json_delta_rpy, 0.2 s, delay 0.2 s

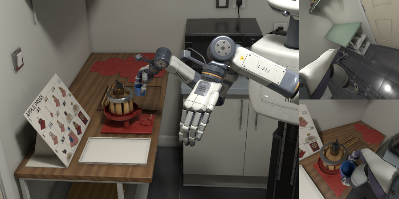R 84 -684 227, 28 -20 -94, -60 -80 0, 47, tips 15 15 125, 24 77 125, 6 77 125, -10 43 56, -22 42 51. L 621 -71 478, 0 0 -100, -100 0 0, 96, tips 15 12 123, 21 -106 124, 4 -106 125, -13 -107 122, -28 -104 102. Base. Camera 1439 403 1059, -71 -54 -46, -59 81 -4

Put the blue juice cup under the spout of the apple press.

{"right": {"position": {"x": -11.4, "y": 4.9, "z": -42.2}, "rotation": {"roll": -0.1, "pitch": -0.2, "yaw": -2.0}, "grip": 0.34}}
